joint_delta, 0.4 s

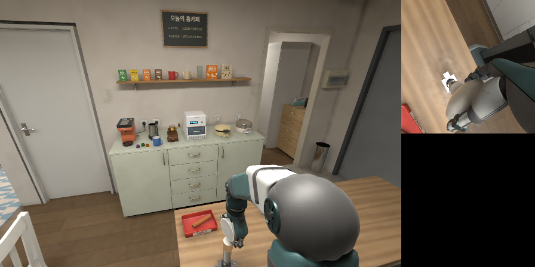R joints 11 11 119 50 149, 485 -75 239, 56 21 -80, -75 -28 -60, 77, tips 13 0 125, 23 89 126, 5 95 125. Torso joints 748. Base. Camera 31 151 856, 90 -21 -39, -23 -97 0

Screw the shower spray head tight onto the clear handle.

R495499501500543485t505541498i498474497m501483499 B500500500
